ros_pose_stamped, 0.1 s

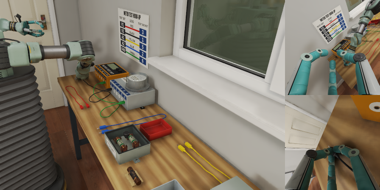R 601 92 779, 35 73 -59, -25 -53 -81, 5, tips 0 -6 143, 11 4 145, -12 4 145. L 442 234 1106, 67 -73 -14, -74 -67 0, 28, tips 0 22 147, 19 -11 146, -19 -11 146. Base. Camera -245 -1243 1397, 67 59 -45, 66 -75 0
right_pose: {position: {x: 0.6006, y: 0.0924, z: 0.7786}, orientation: {x: -0.870, y: 0.195, z: -0.099, w: 0.443}}
right_gripper: {position: 0.0045}
right_thumb: {thumb_x: 0.0000, thumb_y: -0.0061, thumb_z: 0.1432}
right_index: {index_x: 0.0114, index_y: 0.0037, index_z: 0.1448}
right_middle: {middle_x: -0.0122, middle_y: 0.0036, middle_z: 0.1453}
left_pose: {position: {x: 0.4418, y: 0.2344, z: 1.1060}, orientation: {x: 0.692, y: -0.305, z: 0.598, w: 0.265}}
left_gripper: {position: 0.0282}
left_thumb: {thumb_x: 0.0000, thumb_y: 0.0221, thumb_z: 0.1468}
left_index: {index_x: 0.0193, index_y: -0.0108, index_z: 0.1464}
left_middle: {middle_x: -0.0193, middle_y: -0.0108, middle_z: 0.1464}
base: {forward: 0.0000, left: 0.0000, turn_left: 0.000}

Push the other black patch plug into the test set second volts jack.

right_pose: {position: {x: 0.6056, y: 0.0806, z: 0.8026}, orientation: {x: -0.851, y: 0.265, z: -0.135, w: 0.433}}
right_gripper: {position: 0.0000}
right_thumb: {thumb_x: 0.0000, thumb_y: 0.0023, thumb_z: 0.1377}
right_index: {index_x: -0.0083, index_y: -0.0045, index_z: 0.1321}
right_middle: {middle_x: 0.0088, middle_y: -0.0045, middle_z: 0.1320}
left_pose: {position: {x: 0.4414, y: 0.2341, z: 1.1063}, orientation: {x: 0.692, y: -0.305, z: 0.598, w: 0.265}}
left_thumb: {thumb_x: 0.0000, thumb_y: 0.0222, thumb_z: 0.1471}
left_index: {index_x: 0.0195, index_y: -0.0106, index_z: 0.1469}
left_middle: {middle_x: -0.0195, middle_y: -0.0106, middle_z: 0.1470}
base: {forward: 0.0001, left: 0.0000, turn_left: 0.000}
